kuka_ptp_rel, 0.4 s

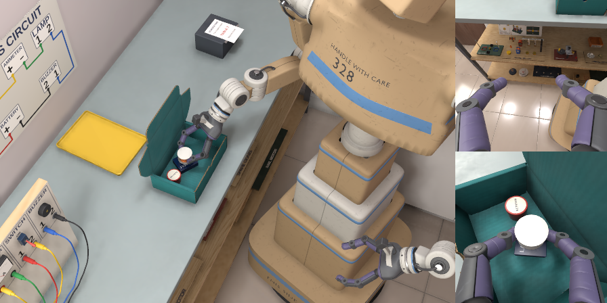R joints -19 -9 16 118 -5 -49 88, 379 -357 50, 73 -15 -67, -21 -98 0, 29, tips 0 -23 145, 0 23 146. L joints 6 43 -10 109 -60 -5 128, 378 198 126, 38 -74 -56, -89 -46 0, 70, tips 0 43 146, 0 -43 146. Torso joints 534. Base. Camera 976 369 1383, -42 -39 -82, -68 73 0

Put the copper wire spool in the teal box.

R: PTP_REL {A1 0.14, A2 0.20, A3 -0.05, A4 -1.93, A5 0.16, A6 1.77, A7 -0.03}
R: GRIP(28.3)
R: SET_thumb({thumb_x 0.0, thumb_y -12.8, thumb_z 4.0})
R: SET_index({index_x 0.0, index_y 19.0, index_z 6.2})
L: PTP_REL {A1 0.04, A2 0.08, A3 0.07, A4 0.21, A5 -0.08, A6 -0.02, A7 0.24}
L: GRIP(70.1)
SET_torso({t1 -1.0})
